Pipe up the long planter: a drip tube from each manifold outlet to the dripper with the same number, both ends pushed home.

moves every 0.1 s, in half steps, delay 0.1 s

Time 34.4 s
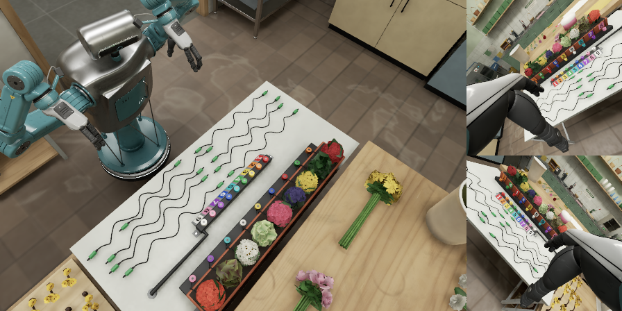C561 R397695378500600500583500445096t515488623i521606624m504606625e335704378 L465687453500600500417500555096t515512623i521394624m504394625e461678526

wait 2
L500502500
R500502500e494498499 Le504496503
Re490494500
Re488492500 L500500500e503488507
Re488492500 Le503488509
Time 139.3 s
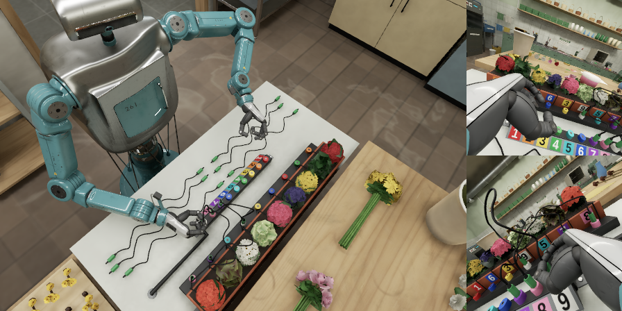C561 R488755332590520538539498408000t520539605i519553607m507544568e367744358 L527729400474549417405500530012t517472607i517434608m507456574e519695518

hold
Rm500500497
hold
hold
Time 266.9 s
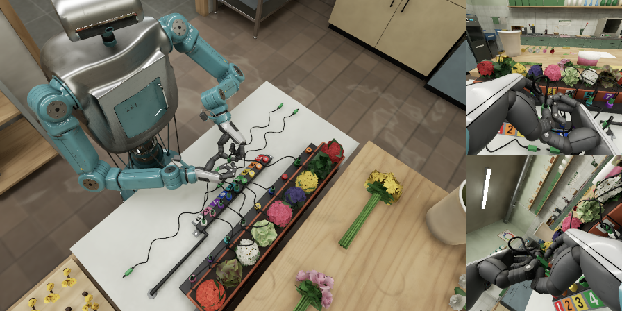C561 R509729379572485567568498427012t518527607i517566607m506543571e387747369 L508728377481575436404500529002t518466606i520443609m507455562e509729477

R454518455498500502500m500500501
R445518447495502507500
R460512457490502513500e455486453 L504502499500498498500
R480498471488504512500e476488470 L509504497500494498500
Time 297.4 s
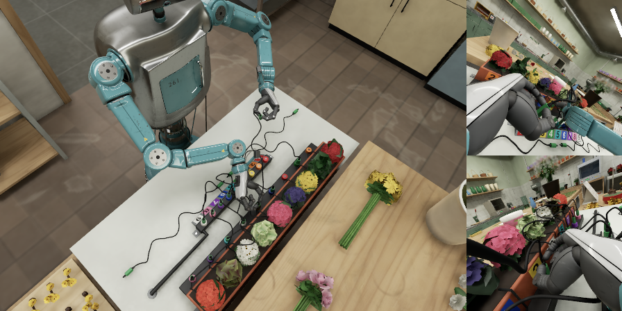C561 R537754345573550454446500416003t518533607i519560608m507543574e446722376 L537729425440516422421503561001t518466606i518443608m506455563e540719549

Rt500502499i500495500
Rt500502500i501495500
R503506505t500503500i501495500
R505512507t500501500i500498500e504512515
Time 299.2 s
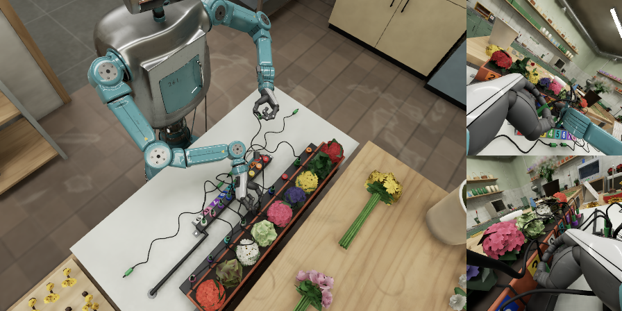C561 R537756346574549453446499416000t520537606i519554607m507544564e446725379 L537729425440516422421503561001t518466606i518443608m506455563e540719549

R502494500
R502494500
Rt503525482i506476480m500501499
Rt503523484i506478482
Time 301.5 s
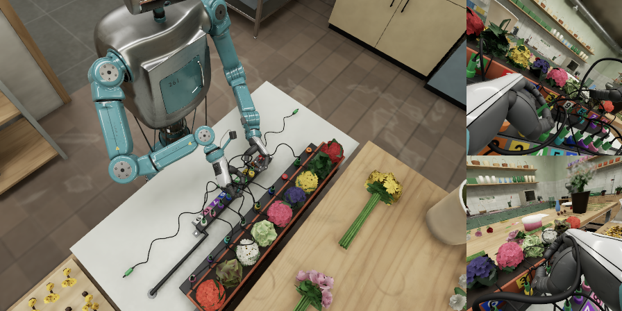C561 R519732352574564481484490402012t517528607i517566608m507544574e422721364 L530751378455523414412503547001t518466606i518443608m506455563e515747501

R465492505498468516500e442466471 L502510500
R465492505498468516500
R467492507499468518500t500500499
R467492507499468518500
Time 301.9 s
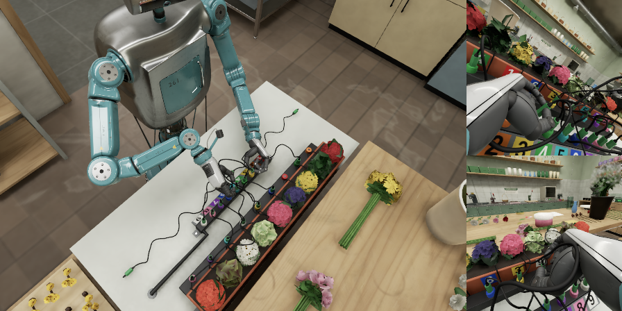C561 R512731354568573497509488401012t517528607i517566608m507544574e410714357 L530753378455523414412503547001t518466606i518443608m506455563e515747501

R469492505500470516500
R475494502500476512500
R481496503500482510500
R490496502499488506500
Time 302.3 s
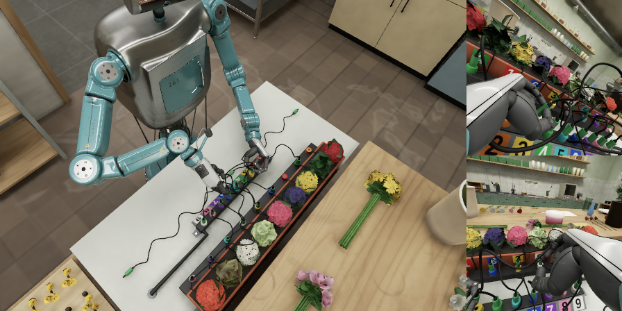C561 R505730355559580509529490405011t517528606i517566608m507544574e401707354 L530753378455523414412503547001t518466606i518443608m506455563e515747501

R496498499
hold
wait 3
L500500498i504516488
hold
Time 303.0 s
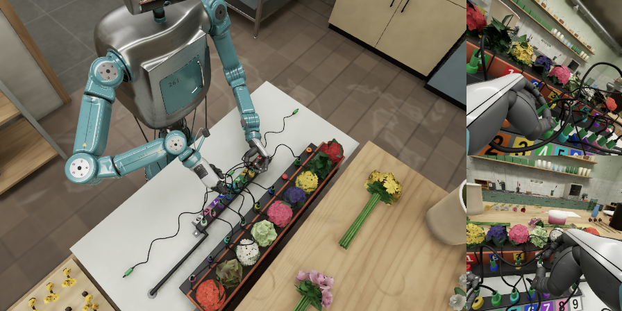C561 R504729356557581511533490406011t517528606i517566608m507544574e399705354 L530753378455523414412503547001t518466606i518443608m506455563e515747501

hold
L498500500
hold
hold
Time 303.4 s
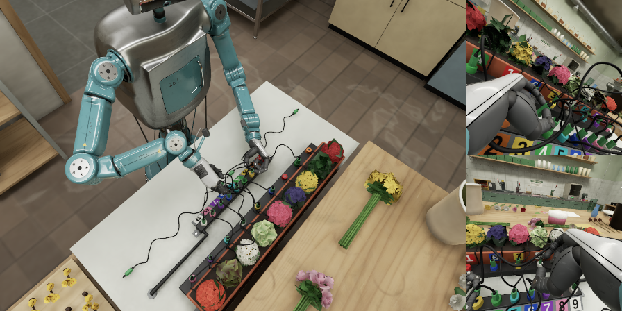C561 R504729356557581511533490406011t517528606i517566608m507544574e399705354 L530753378455523414412503547001t518466606i518443608m506455563e515747501

L500506500
L498514502500498502500
L498516502
L500516502
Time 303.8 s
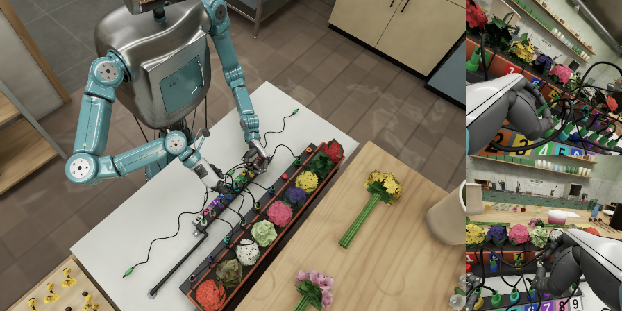C561 R504729356557581511533490406011t517528606i517566608m507544574e399705354 L530755378455522413411502546001t518466606i518443608m506455563e514748501

L503514505
L505512509
L506512513
L508518515
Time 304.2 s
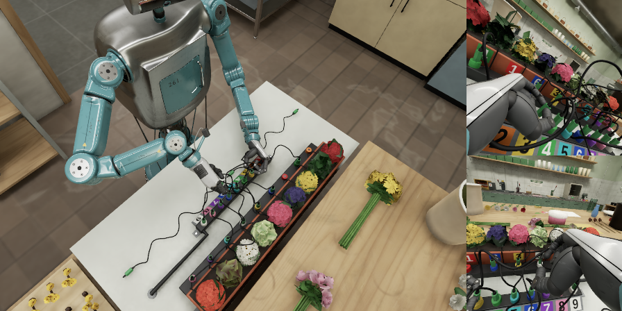C561 R504729356557581511533490406011t517528606i517566608m507544574e399705354 L530756379455522413411502546002t518466606i518443608m506455563e514748502

L508520515
L506524513
L504518511t501482489i504516490
hold
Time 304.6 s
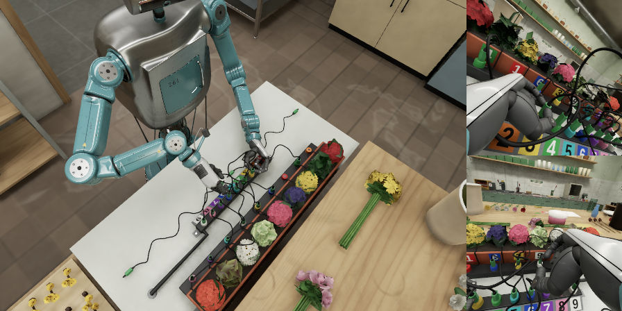C561 R504729356557581511533490406011t517528606i517566608m507544574e399705354 L531758380455521413411503546002t520466607i519443607m506455563e515748503

hold
L501514506504498501500
hold
hold
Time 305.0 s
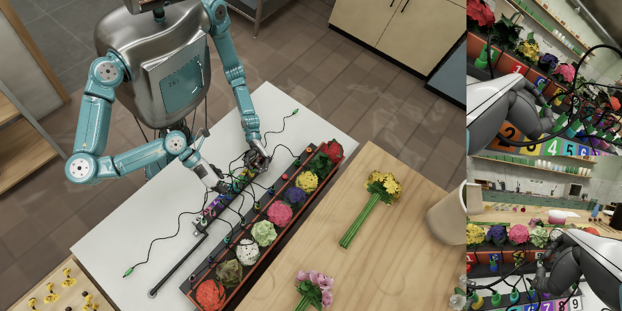C561 R504729356557581511533490406011t517528606i517566608m507544574e399705354 L532758380456521413411503546002t520466607i518443608m506455563e515748504

hold
hold
hold
hold
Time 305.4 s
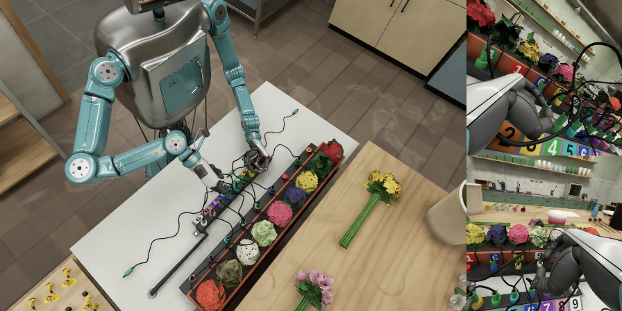C561 R504729356557581511533490406011t517528606i517566608m507544574e399705354 L532758380456521413411503546002t520466607i518443608m506455563e514748503

hold
L500510502502500500500t500491495i502509496
L500506500500500500500t500500499i500501500
Lt500501500i500499500
L498502500t499502500i499498500
L498492500t499502500i499497500
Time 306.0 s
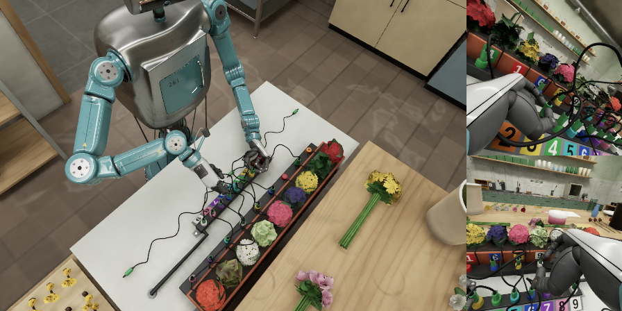C561 R504729356557581511533490406011t517528606i517566608m507544574e399705354 L532758380456521413411503545003t521467607i519443608m506455563e514748503

L496482497502500502500t500503500i500497500
L497478495504500503500i499496500
L498478498504500503500i500498500
L500484498
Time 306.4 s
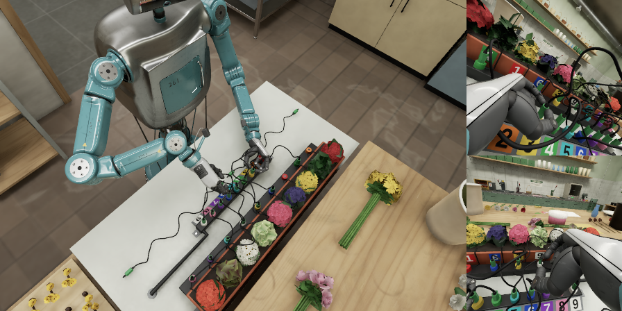C561 R504729356557581511533490406011t517528606i517566608m507544574e399705354 L531756380456522413411501546008t521470607i518439608m506455563e513748503

Lt499500500i500499500m500501505
Lt498500500m500502507
Lm500501509
Lt498496499i500503500m500500508
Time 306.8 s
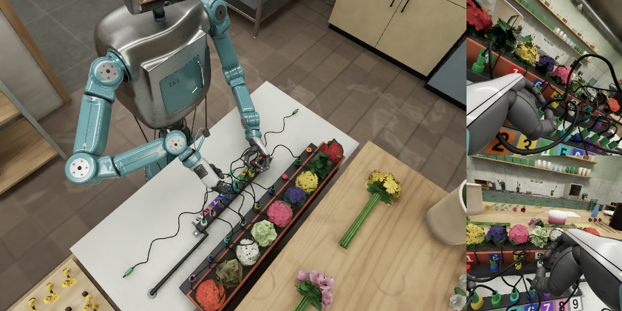C561 R504729356557581511533490406011t517528606i517566608m507544574e399705354 L531754380456523413411500546008t520470607i518437608m506457567e513748503

Lt498494499i500505500
L502502500500502500500
L504502503i501505500
Lt500499500i501505500
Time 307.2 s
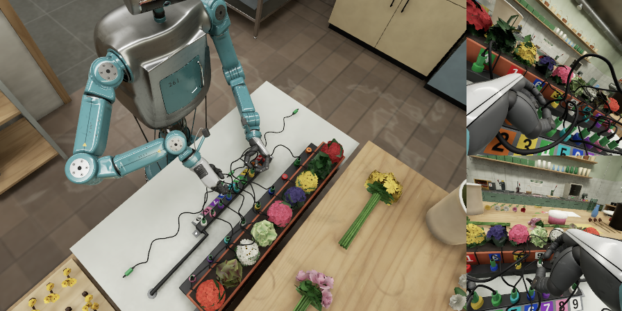C561 R504729356557581511533490406011t517528606i517566608m507544574e399705354 L531754380455523413411500546002t517465606i518441608m506457574e514748503

L500500500t500499500i500505500
Lt500498500i500505499
L498506500t500497500i500500499
L496512499t501496498i501505497m500500499
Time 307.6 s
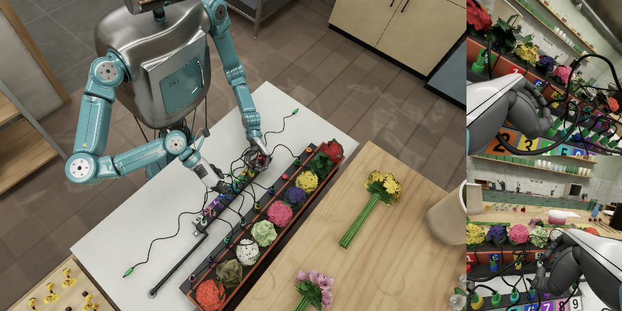C561 R504729356557581511533490406011t517528606i517566608m507544574e399705354 L531754380455523414411500546000t517464606i519445608m506457575e515748503

L496520499t502487492i503514491m500500497
L498528502t502479485i505522484
L497534504t502477483i505523481m500500497
L499538506i505523482m500500497
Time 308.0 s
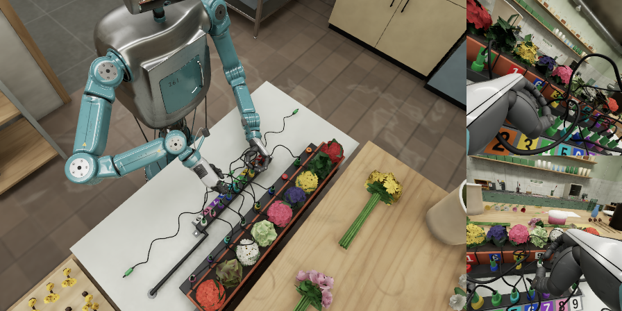C561 R504729356557581511533490406011t517528606i517566608m507544574e399705354 L531755380455521413411501546000t519462605i519446607m506457572e515748503

L499540506t502478485m500500497
L499542506m500500497
Lt502477484m500500497
L501536506
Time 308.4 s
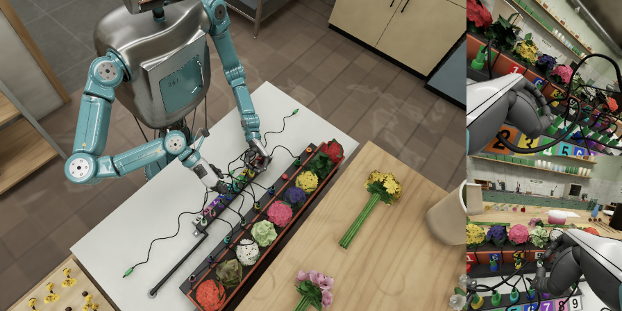C561 R504729356557581511533490406011t517528606i517566608m507544574e399705354 L531756380455521413411502546000t520461605i519447608m506456569e515748503

Li505523481m500500497
hold
L501534508m500500497
L499522506
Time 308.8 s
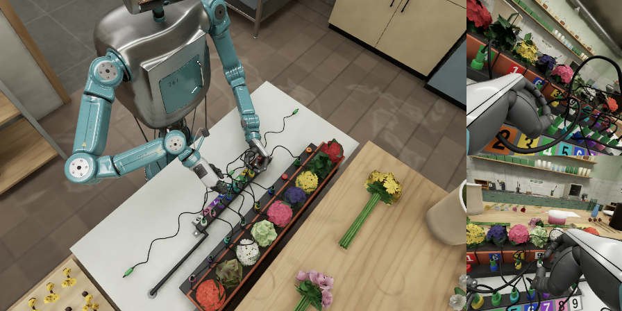C561 R504729356557581511533490406011t517528606i517566608m507544574e399705354 L531756379455521413411502546000t520461605i519447608m506456565e515748503

L500510502
L500500500m500499499
L500492500
L500492500
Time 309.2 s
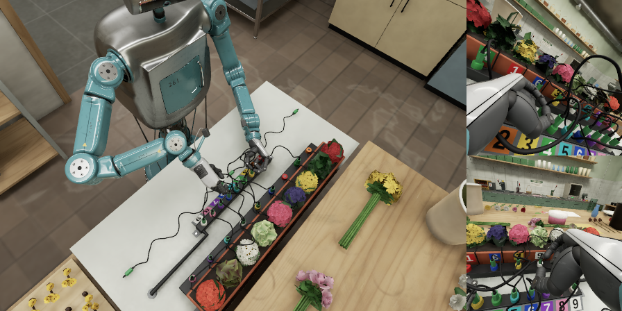C561 R504729356557581511533490406011t517528606i517566608m507544574e399705354 L531756379455523414411501546000t519461605i519447608m506456563e514748502

hold
hold
hold
hold
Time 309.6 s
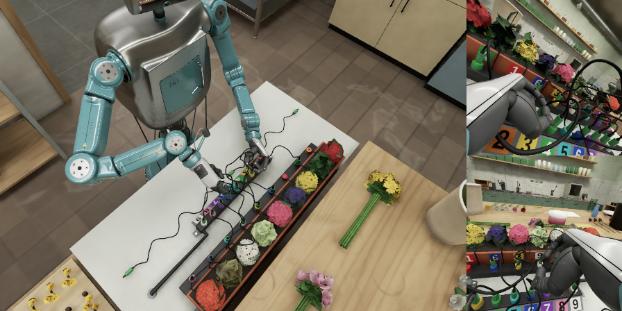C561 R504729356557581511533490406011t517528606i517566608m507544574e399705354 L531755379455523414411500546000t518461605i519447608m506455563e514748503

L500492500
L502490500
hold
hold
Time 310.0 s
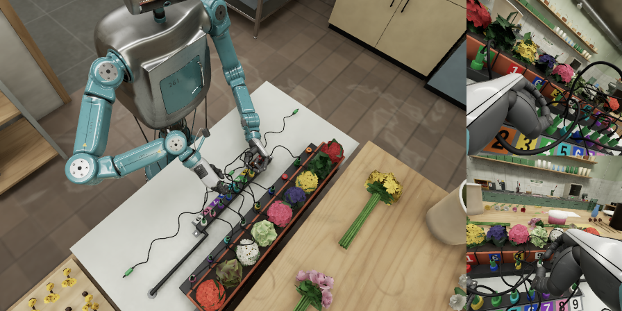C561 R504729355557581511533490406011t517528606i517566608m507544574e399705354 L531755379455523414411500546000t518461605i519448608m506455563e514748502

Lt504478485i504519485
Lt504480487i504518486
Lt504482489i504516488m500500501
Lt503484490i503515489
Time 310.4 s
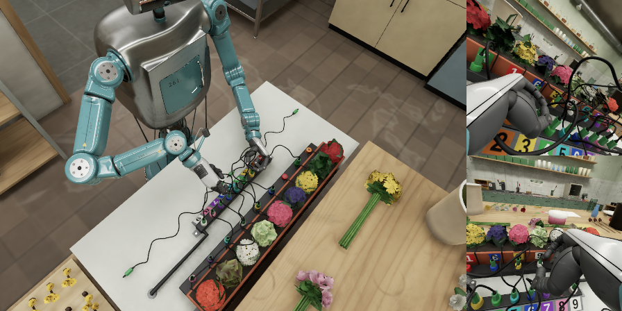C561 R504729356557581511533490406011t517528606i517566608m507544574e399705354 L531754379455522413411500546000t517460605i520451607m506455563e514748502

Lt503486492i503512491m500500502
Lt502489494i502510493m500500502
Lt502491496i502508495m500500503
Lt502493497i502507495
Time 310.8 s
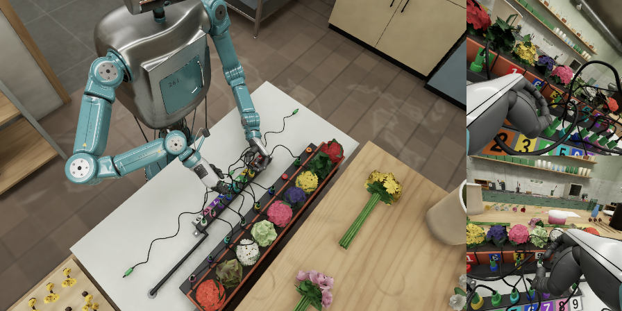C561 R504729356557581511533490406011t517528606i517566608m507544574e399705354 L531754379455522413411500546000t517461606i519450608m506456565e514748502

Lt502495498i501505497m500500502
Lm500501502
Lm500501502
Lm500500502
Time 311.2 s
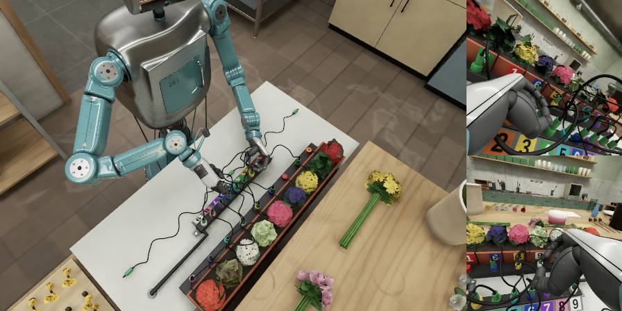C561 R504729356557581511533490406011t517528606i517566608m507544574e399705354 L531754379455522414411500546000t516461606i519450608m507456567e514748502

hold
hold
Lm500500501
hold
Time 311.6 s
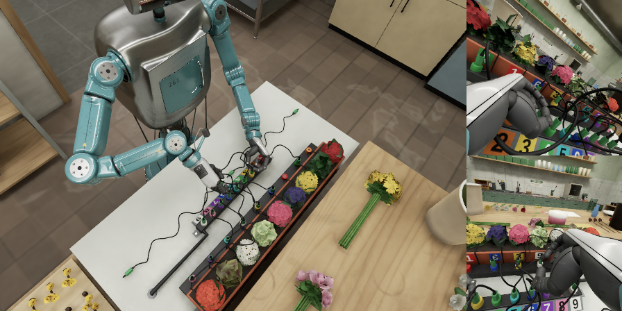C561 R504729356557581511533490406011t517528606i517566608m507544574e399705354 L531754379455522414411500546000t516461606i519450608m507456569e514748502

Lm500500501
R499502504500500502500 L498502500t502495498i501504497m500500501
R497504518497496508500 L498498500t501500499i500498498m500500502
R495508534494492513500 L498494500t501506501i499490499
R495514546491488521500 L498492498498500500500t501510501i498486499m500500502
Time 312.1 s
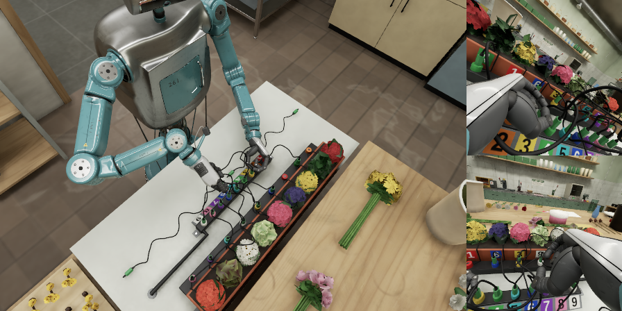C561 R504730358554583511535490407011t517528606i517566608m507544574e400705354 L531754380455523414411500546000t517462606i519447608m507457571e514748502

R498520552490484525500e539498498 L500490500t500510501i498488500m500500502
R504524553488482526500 L505478507m500500502
R508528550488482528500 L510456516t500502499m500500502e518494515
R513532547487482530500 L512432524
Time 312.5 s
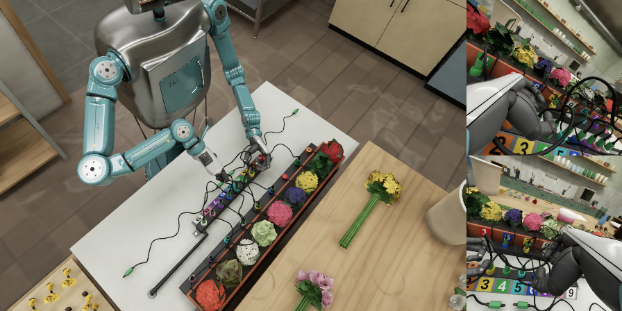C561 R503735369537592509548490413011t517528606i517566608m507544574e407706353 L531750380455522413411501546012t517472607i517434608m507457573e514748503

R518534543487482530500 L517420537502502498500
R522538540488482528500 L521428558511504494500
R524544538488482528500 L527446575520504487500
R525554536488484528500 L533468586525506482500
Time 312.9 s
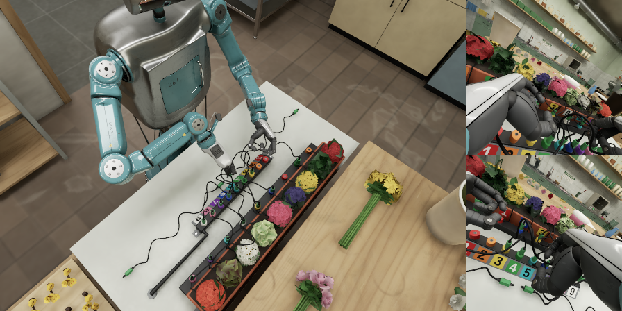C561 R506743378515599504561494421011t517528606i517566608m507544574e421707356 L535735390455529416412501547011t517472606i517434608m507457574e521746509

R521564532490486525500e555512523 L535486588528508478500
R516570525493488519500 L537496587530508478500
R512570516494492513500 L540500583532508479500
R505562509497496506500 L545504578532508479500
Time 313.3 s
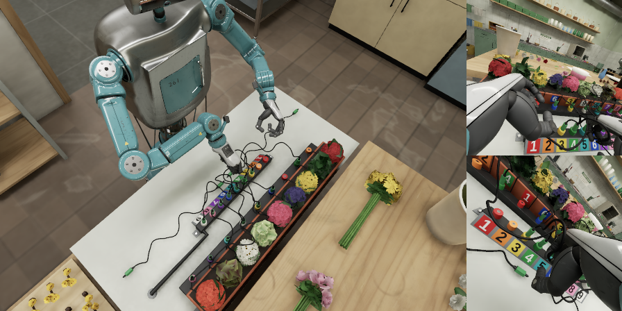C561 R510757384498600497569499427011t517528606i517566608m507544574e432710360 L543733409457552426415504552011t517472606i517434608m507457574e534736524

R501546504500498502500 L549508574530506478500
R500524502 L551512573530506478500
R500508500 L554514569530508478500
L556518567530508478500
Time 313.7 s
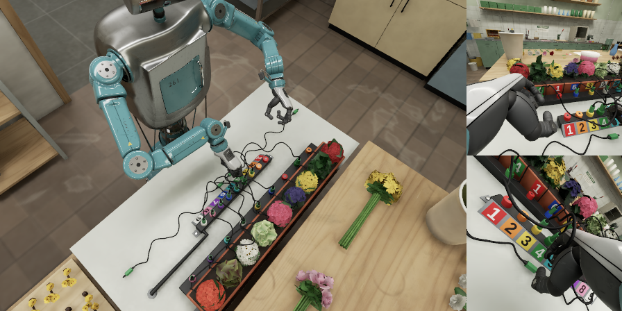C561 R510765384496600496570500428011t517528606i517566608m507544574e433715363 L554735426465574442418506557011t517472606i517434608m507457574e544723538

R500500500 L555520565532506479500
L555520565532506479500e515444533
L556520567532506479500
L556520567530506478500
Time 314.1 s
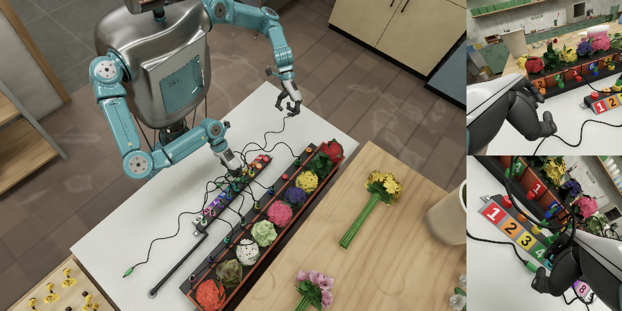C561 R510765384496600497570500428011t517528606i517566608m507544574e433715363 L566740441475589462422505562011t517472606i517434608m507457574e548710546

L555522565530506478500
L555522565532506479500
L555524565532506479500
L551532563530506478500
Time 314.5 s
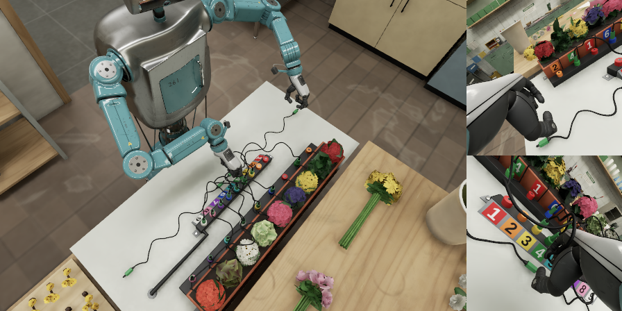C561 R510765384496600497570500428011t517528606i517566608m507544574e433715363 L579745456489598484426503567011t517472606i517434608m507457574e549702551

L546546556525506480500
L536560542521504485500
L524566528514504490500
L512562516507502495500
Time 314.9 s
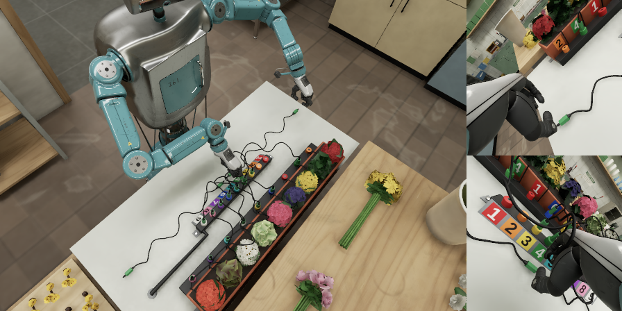C561 R510765385496600497570500428011t517528606i517566608m507544574e433715363 L588756468502600502428500570011t517472606i517434608m507457574e548700553

L505548507
L500526502
L500508500
hold
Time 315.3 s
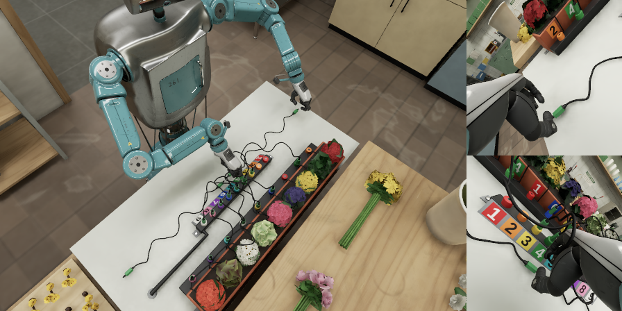C561 R510765384496600497570500428011t517528606i517566608m507544574e433715363 L589764469503600503429500570011t517472606i517434608m507457574e547704553

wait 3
L500502500
L500504500
hold
hold
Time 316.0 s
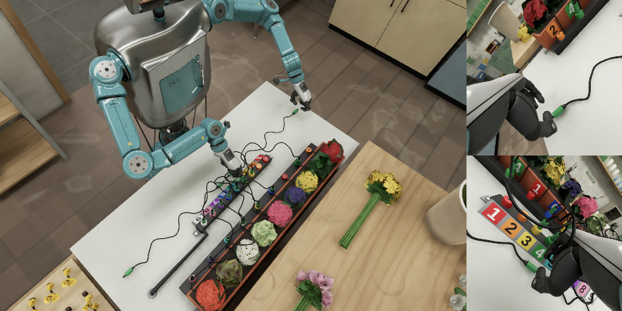C561 R510765384496600497570500428011t517528606i517566608m507544574e433715363 L589765469503600503429500570011t517472606i517434608m507457574e547704553

R500498500t500499500i500501500
R500482500t499494501i499507500
R500462500t499489501i499512500
R500440498t498485507i498516507e510470487
R503420496498500500500t498484513i498517515e515462484
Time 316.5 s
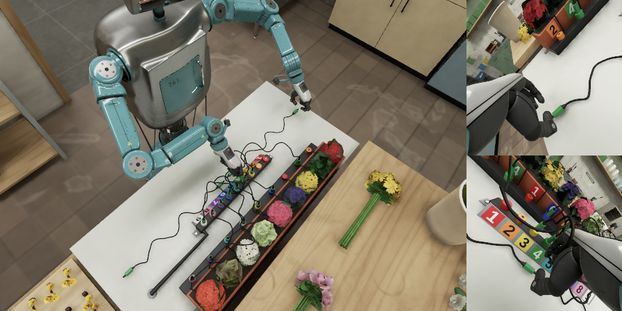C561 R510761385496600497570500428020t516523607i517572608m507544574e434713362 L589765469503600503429500570011t517472606i517434608m507457574e547704553

R507412493498500498500t499486515i499510514e516460486
R512414488496500497500e516460488
R515422480495500495500i500501503e514462490
R520430477493500493500e509464491
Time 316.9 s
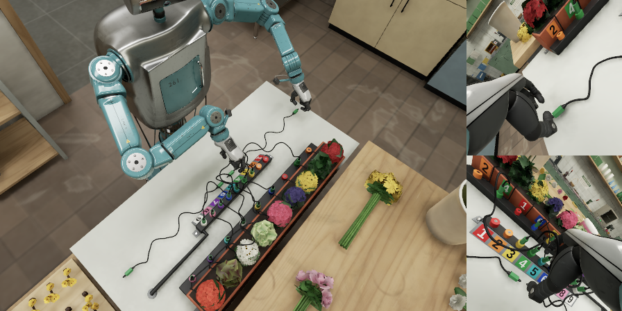C561 R512743383498600495570498428046t515505622i515588623m507544574e437705359 L589765469503600503429500570011t517472606i517434608m507457574e547704553

R523436471493500493500
R523438469493500493500
R523438471493500493500
R523438471493500491500
